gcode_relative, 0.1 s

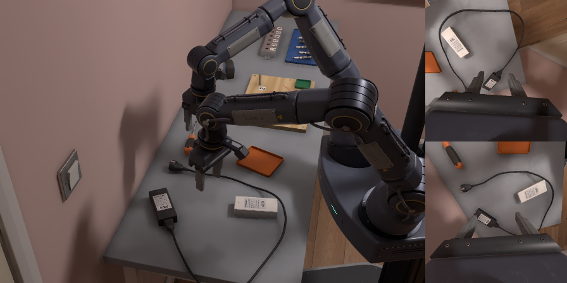R 520 -162 246, 2 4 -100, -81 59 1, 86. L 533 57 255, 6 -8 -100, 74 67 -1, 54. Base. Camera 659 1086 1184, -10 -78 -61, -99 13 0

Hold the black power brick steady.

T1 G91 G1 X11.7 Y3.6 Z-11.2 A0.3 B-0.3 C6.0 S86.0
T2 G91 G1 X9.9 Y-7.0 Z-15.1 A-0.2 B-0.4 C-3.9 S53.9
